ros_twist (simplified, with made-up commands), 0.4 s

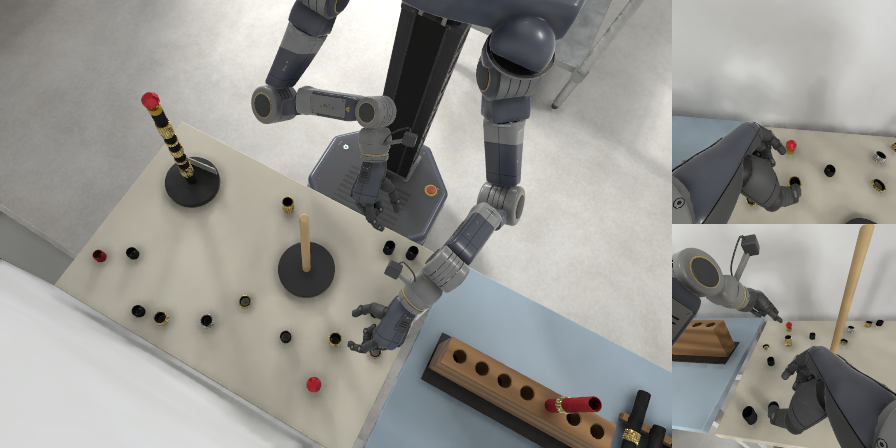R 375 130 156, 11 63 -77, 99 -17 0, 27, tips 15 18 124, 15 76 125, 6 44 74, -10 40 66, -22 39 60. L 633 185 154, 22 -60 -77, -94 -34 0, 31, tips 15 -15 124, 15 -78 125, 6 -44 74, -10 -40 66, -22 -39 60. Base. Camera 819 193 1202, -33 -14 -93, -49 87 4

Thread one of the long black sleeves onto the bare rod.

right_twist: {linear: {x: 0.001, y: 0.000, z: -0.094}, angular: {x: 0.00, y: 0.00, z: 0.00}}
right_gripper: {position: 0.026}
right_thumb: {thumb_x: 0.000, thumb_y: 0.000, thumb_z: 0.000}
right_index: {index_x: 0.000, index_y: 0.000, index_z: 0.000}
right_middle: {middle_x: 0.000, middle_y: 0.000, middle_z: 0.000}
right_ring: {ring_x: 0.000, ring_y: 0.000, ring_z: 0.000}
right_little: {little_x: 0.000, little_y: 0.000, little_z: 0.000}
left_twist: {linear: {x: -0.001, y: 0.000, z: -0.093}, angular: {x: 0.00, y: 0.00, z: 0.00}}
left_gripper: {position: 0.031}
left_thumb: {thumb_x: 0.000, thumb_y: 0.000, thumb_z: 0.000}
left_index: {index_x: 0.000, index_y: 0.000, index_z: 0.000}
left_middle: {middle_x: 0.000, middle_y: 0.000, middle_z: 0.000}
left_ring: {ring_x: 0.000, ring_y: 0.000, ring_z: 0.000}
left_little: {little_x: 0.000, little_y: 0.000, little_z: 0.000}
cmd_vel: {linear: {x: 0.000, y: 0.000}, angular: {z: 0.000}}
